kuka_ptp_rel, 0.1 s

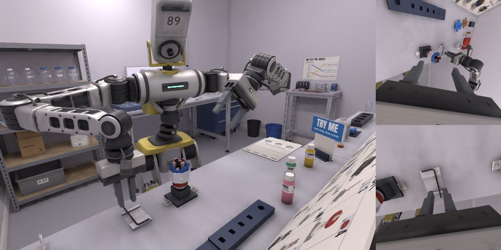R joints 76 69 -84 119 -98 86 39, 373 -286 59, 0 0 -100, 18 -98 0, 22. L joints 88 43 -74 110 -69 63 -114, 409 14 245, 1 -71 -71, 0 -71 71, 70. Torso joints 423. Base. Camera 860 -354 394, -84 45 -28, 48 87 -4

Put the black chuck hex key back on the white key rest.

R: PTP_REL {A1 2.10, A2 0.08, A3 1.85, A4 0.24, A5 2.49, A6 2.90, A7 0.11}
R: GRIP(62.3)
